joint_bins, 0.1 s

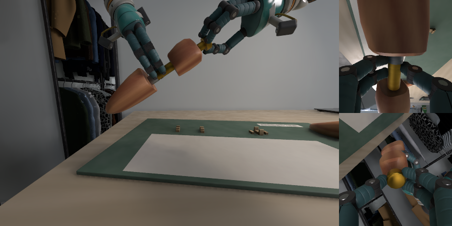R joints 156 87 -123 111 -6 43 46, 491 -88 250, 5 88 -48, -82 31 49, 19, tips 0 -19 145, 12 17 145, -12 16 147. L joints 139 67 -94 102 -50 60 54, 500 28 187, -3 -51 -86, 100 -5 0, 13, tips 0 14 145, 12 -16 145, -12 -16 145. Torso joints 346. Base. Head 0 10. Camera 183 0 144, 98 0 -18, 0 -100 0

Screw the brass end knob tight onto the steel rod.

128 130 130 131 124 124 170 9 128 128 128 128 128 128 128 128 128 128 128 128 128 128 128 128 0 128 128 128 128 128 128 128 128 128 128 128 128 128 128 128
